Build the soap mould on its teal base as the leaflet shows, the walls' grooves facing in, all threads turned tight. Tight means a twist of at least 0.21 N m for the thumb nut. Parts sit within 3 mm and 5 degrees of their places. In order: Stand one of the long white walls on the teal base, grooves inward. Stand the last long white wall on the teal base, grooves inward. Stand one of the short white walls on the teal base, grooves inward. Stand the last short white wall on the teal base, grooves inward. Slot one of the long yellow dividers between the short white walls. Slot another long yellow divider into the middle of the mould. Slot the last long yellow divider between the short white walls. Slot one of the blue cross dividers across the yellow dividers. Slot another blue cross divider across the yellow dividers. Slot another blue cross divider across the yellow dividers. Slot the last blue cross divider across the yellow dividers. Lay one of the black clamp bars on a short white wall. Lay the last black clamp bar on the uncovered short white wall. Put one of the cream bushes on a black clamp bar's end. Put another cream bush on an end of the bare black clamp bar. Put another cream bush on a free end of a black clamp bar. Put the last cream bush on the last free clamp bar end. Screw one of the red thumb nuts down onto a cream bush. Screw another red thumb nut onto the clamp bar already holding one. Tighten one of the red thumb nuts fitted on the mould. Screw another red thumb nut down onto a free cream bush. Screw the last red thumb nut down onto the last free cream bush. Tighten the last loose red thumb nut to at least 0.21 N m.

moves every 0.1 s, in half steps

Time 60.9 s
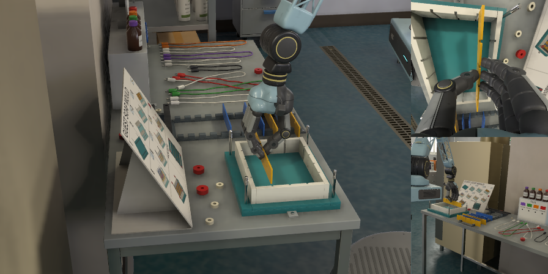C527 R531692604487599495401487491000t500488675i530509678m500510677r470509678e599525627

R504504502
R508506502500498500500
R505508503500498500500
R500506500500500500500
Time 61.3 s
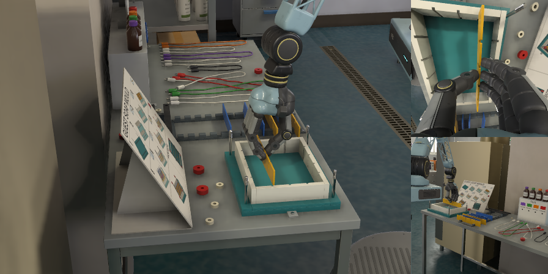C527 R533693604487599495401487489000t500488675i530509678m500510677r470509678e599526627

R496504500500504500500
R494500499
R496500500500504500500
R498500499502502501500
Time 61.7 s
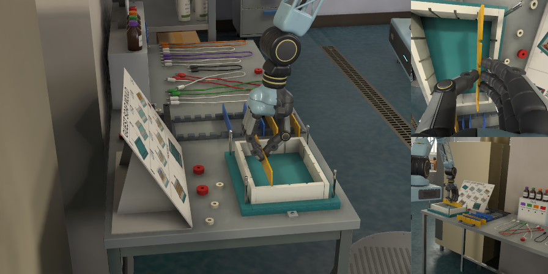C527 R532694604487599496401487492000t500488675i530509678m500509677r470510678e598526627

R503502499504498500500
R504504497506498501500
R503504499
R503502499502500501500
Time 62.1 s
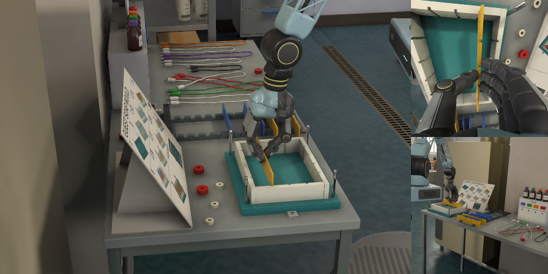C527 R532694603487599499401487491000t500488675i530509678m500509677r470510678e600528623

hold
hold
R502512501502500501500
R502522501
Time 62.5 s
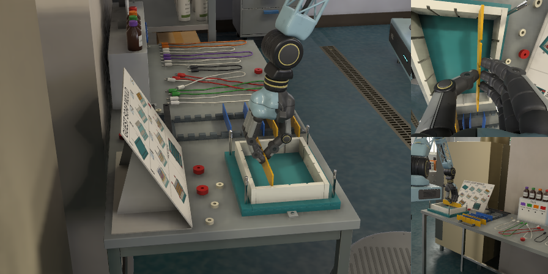C527 R532696604487599499401487491000t500488675i530509678m500510677r470510678e600528622

R502532501
R499532502
R499528502
R500522500
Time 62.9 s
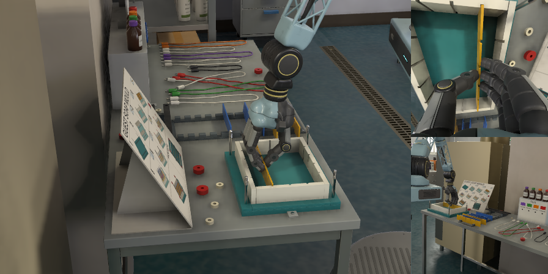C527 R532702604487599500401487491000t500488675i530509678m500509677r470510678e597532621

R502514501
R500508500
hold
hold
